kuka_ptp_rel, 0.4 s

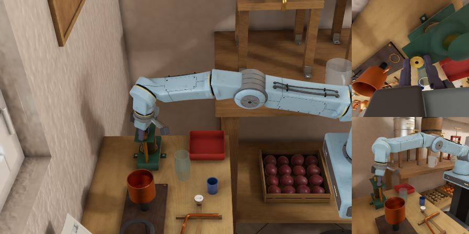R joints -2 72 -15 30 -10 82 -8, 815 -28 169, 17 -3 -99, -36 -93 -3, 25. Torso joints 583. Camera 544 1181 1224, 10 -78 -62, -100 -7 -6

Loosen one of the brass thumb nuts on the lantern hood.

PTP_REL {A1 2.45, A2 0.45, A3 7.02, A4 -1.78, A5 -6.13, A6 4.77, A7 -42.14}
GRIP(15.3)
